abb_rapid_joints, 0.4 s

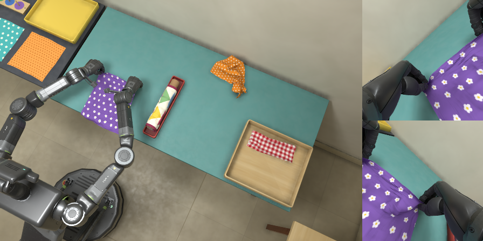R joints 92 15 -81 49 55 -47 35, 780 -97 51, 21 3 -98, 97 15 21, 0, tips 15 42 125, 22 51 126, 4 50 125, -13 47 122, -28 49 110. L joints 88 16 -73 51 49 -51 34, 778 115 51, 21 -3 -98, -97 12 -21, 0, tips 15 -40 125, 21 -51 126, 4 -47 126, -12 -47 122, -27 -49 110. Torso joints 187. Base. Camera 291 -616 1626, 25 11 -96, 43 -90 1
T_ROB_R: MoveAbsJ [92.1,14.6,-81.5,49.0,54.6,-47.2,35.2], vmax, fine, tool0;
T_ROB_R: g_MoveTo 0.0;
T_ROB_R: Set_thumb [14.7,41.5,124.5];
T_ROB_R: Set_index [21.9,51.0,125.8];
T_ROB_R: Set_middle [3.6,50.3,125.1];
T_ROB_R: Set_ring [-12.6,46.8,121.7];
T_ROB_R: Set_little [-27.8,49.0,109.6];
T_ROB_L: MoveAbsJ [88.4,16.1,-72.9,51.0,48.5,-50.8,33.5], vmax, fine, tool0;
T_ROB_L: g_MoveTo 0.0;
T_ROB_L: Set_thumb [15.3,-40.1,125.1];
T_ROB_L: Set_index [20.9,-51.4,125.9];
T_ROB_L: Set_middle [4.2,-47.1,125.7];
T_ROB_L: Set_ring [-12.4,-47.3,121.7];
T_ROB_L: Set_little [-27.1,-48.6,109.6];
Set_torso [186.9];
Set_base [0.0,0.0,0.0];

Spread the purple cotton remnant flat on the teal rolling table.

T_ROB_R: MoveAbsJ [91.7,14.8,-81.2,48.0,55.1,-46.4,33.8], vmax, fine, tool0;
T_ROB_R: Set_thumb [16.5,55.2,119.4];
T_ROB_R: Set_index [20.4,41.8,122.1];
T_ROB_R: Set_middle [4.0,47.4,124.0];
T_ROB_R: Set_ring [-12.6,47.3,121.6];
T_ROB_L: MoveAbsJ [88.7,13.5,-72.7,46.6,49.1,-49.4,31.8], vmax, fine, tool0;
T_ROB_L: Set_thumb [16.3,-55.2,119.8];
T_ROB_L: Set_index [20.0,-42.6,122.6];
T_ROB_L: Set_middle [4.6,-43.6,123.7];
T_ROB_L: Set_ring [-12.4,-47.9,121.6];
T_ROB_L: Set_little [-27.0,-48.6,109.6];
